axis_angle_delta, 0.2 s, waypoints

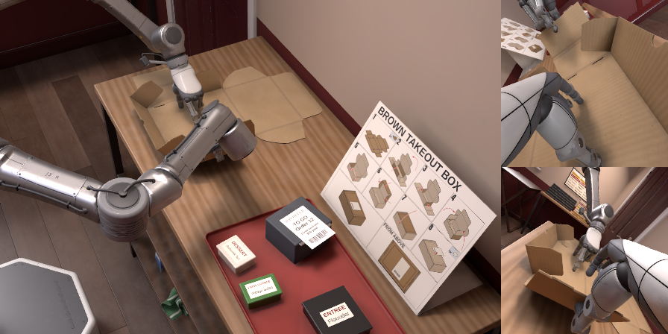R 669 -215 102, 5 35 -94, 12 93 35, 31, tips 14 18 122, 16 83 124, 7 47 80, -11 43 71. L 693 15 17, 1 -1 -100, -12 99 -1, 62, tips 10 3 133, 16 -103 135, 7 -47 70, -11 -45 62. Base. Camera 162 -1462 1333, 32 64 -70, 89 -45 -1

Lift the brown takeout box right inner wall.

right position: 0.4 4.0 2.7; rotation: -0.97 0.25 0.00 2.0; gripper: 2.9; thumb: 0.0 0.2 0.1; index: 0.0 -0.1 0.0; middle: 0.0 0.0 0.0; ring: 0.0 0.0 0.0
left position: -0.1 0.2 -2.2; rotation: 0.61 0.62 -0.49 0.6; gripper: 4.7; thumb: 0.0 -0.5 0.1; index: 0.0 0.3 0.1; middle: 0.0 0.0 0.2; ring: 0.0 0.0 0.2
base: 0.0 0.0 0.0
